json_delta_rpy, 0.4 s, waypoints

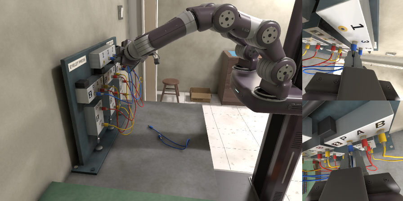R 691 17 292, 64 25 -73, -1 -94 -34, 18. L 694 159 382, 64 -66 -39, 1 -50 87, 6. Base. Camera 428 1015 592, 13 -90 -42, -99 -14 0

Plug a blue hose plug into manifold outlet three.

{"right": {"position": {"x": -0.9, "y": 0.3, "z": 0.7}}, "left": {"position": {"x": -0.3, "y": 0.0, "z": -0.3}, "rotation": {"roll": 0.1, "pitch": 0.2, "yaw": 0.1}, "grip": 0.00}, "base": {"forward": -0.4, "left": 0.0, "turn_left": 0.0}}
